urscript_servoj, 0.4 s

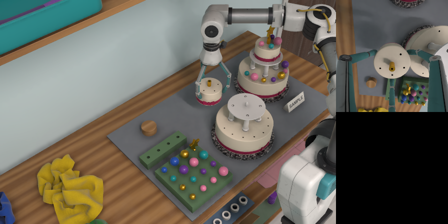R joints 115 40 -109 84 -73 87 63, 589 -171 163, 0 0 -100, -93 38 0, 99, tips 0 -56 199, 48 28 199, -48 28 199. Torso joints 312. Camera -177 645 1158, 56 -44 -71, -65 -76 -4
servoj([2.0118, 0.6970, -1.9009, 1.4594, -1.2818, 1.5184, 1.0944])
rq_move(111)
set_thumb([0.000, -0.056, 0.199])
set_index([0.048, 0.028, 0.199])
set_middle([-0.048, 0.028, 0.199])
set_torso([0.312])

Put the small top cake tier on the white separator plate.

servoj([2.1251, 0.7842, -1.8394, 1.6159, -1.2348, 1.6402, 0.8276])
rq_move(132)
set_thumb([0.000, -0.046, 0.199])
set_index([0.035, 0.021, 0.198])
set_middle([-0.035, 0.020, 0.198])
set_torso([0.313])
